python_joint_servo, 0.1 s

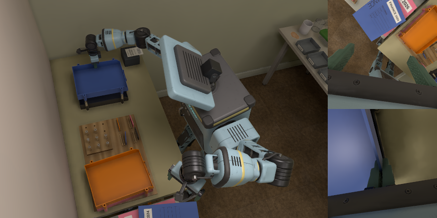R joints 63 74 -54 59 83 -81 -11, 404 -686 127, 0 1 -100, -13 -99 -1, 4. L joints 9 136 28 95 139 -100 50, 358 371 569, 1 -1 -100, 45 -89 1, 110. Torso joints 490. Base. Camera 649 627 1611, -29 -47 -83, -91 42 8
right.servo_j([1.092, 1.288, -0.939, 1.024, 1.456, -1.416, -0.184])
right.gripper.move(0.004)
left.servo_j([0.161, 2.378, 0.481, 1.653, 2.421, -1.747, 0.876])
left.gripper.move(0.110)
torso.move(0.490)
base.move(0.000, 0.000, 0.000)

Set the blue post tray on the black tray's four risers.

right.servo_j([1.084, 1.281, -0.935, 1.005, 1.474, -1.413, -0.201])
right.gripper.move(0.000)
left.servo_j([0.162, 2.376, 0.480, 1.654, 2.420, -1.747, 0.876])
